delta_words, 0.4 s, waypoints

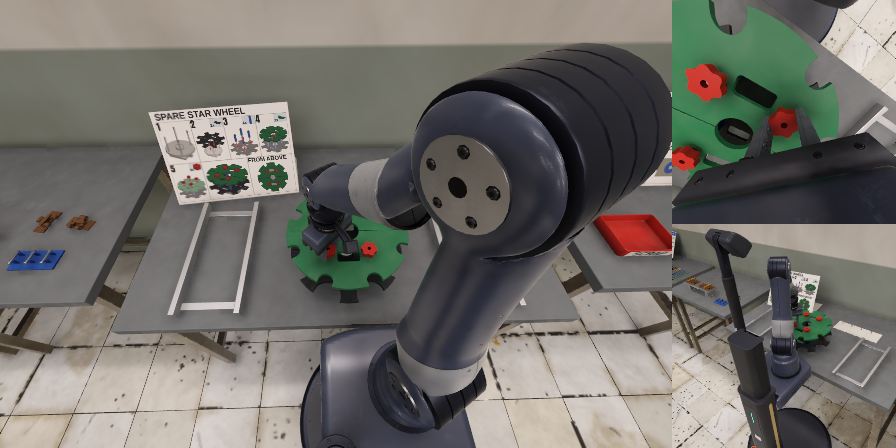R -17 567 326, 0 100 0, -65 0 -76, 34. Base. Head -3 54. Camera 734, 0 81 58, 100 0 0

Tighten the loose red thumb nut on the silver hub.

R left 1 cw 3 open 10
